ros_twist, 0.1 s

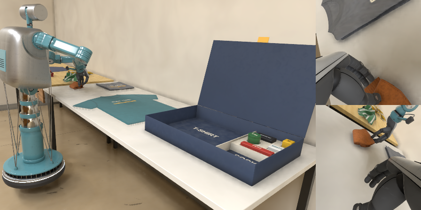R 357 -160 97, 0 0 -100, 68 73 0, 49, tips 15 15 124, 21 79 125, 4 78 125. L 536 119 52, -55 -9 -83, -82 -13 55, 27, tips 15 -26 124, 21 -68 125, 4 -68 125. Base. Camera -680 -1990 506, 71 65 -27, 68 -73 5

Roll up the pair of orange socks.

right_twist: {linear: {x: 0.000, y: 0.000, z: 0.000}, angular: {x: 0.00, y: 0.00, z: 0.00}}
right_gripper: {position: 0.049}
right_thumb: {thumb_x: 0.000, thumb_y: 0.000, thumb_z: 0.000}
right_index: {index_x: 0.000, index_y: 0.000, index_z: 0.000}
right_middle: {middle_x: 0.000, middle_y: 0.000, middle_z: 0.000}
left_twist: {linear: {x: -0.004, y: 0.000, z: 0.064}, angular: {x: 0.05, y: -0.41, z: 0.00}}
left_gripper: {position: 0.054}
left_thumb: {thumb_x: 0.000, thumb_y: 0.055, thumb_z: 0.000}
left_index: {index_x: 0.000, index_y: -0.056, index_z: 0.000}
left_middle: {middle_x: 0.000, middle_y: -0.060, middle_z: 0.000}
cmd_vel: {linear: {x: 0.000, y: 0.000}, angular: {z: 0.00}}
